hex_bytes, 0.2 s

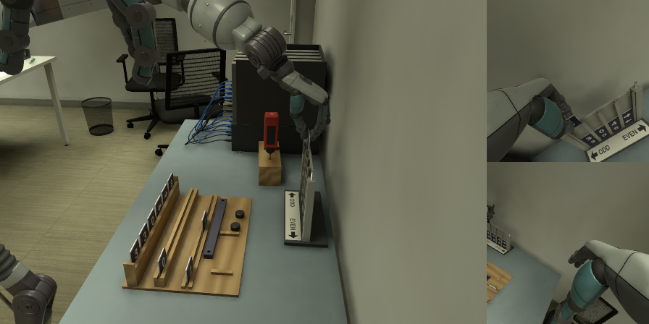R -170 94 398, 0 100 0, 100 0 -8, 119, tips 21 -14 152, 30 130 154, 6 130 155. L 176 423 958, 4 100 -2, -99 4 12, 0, tips 21 -48 153, 30 -68 154, 6 -68 154. Base. Camera 1433, 0 47 88, 100 0 0

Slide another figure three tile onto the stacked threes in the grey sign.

8008008008008008000008008008008008008008008008007FC80585E80080381EFFF800800800800800800800800800800800800
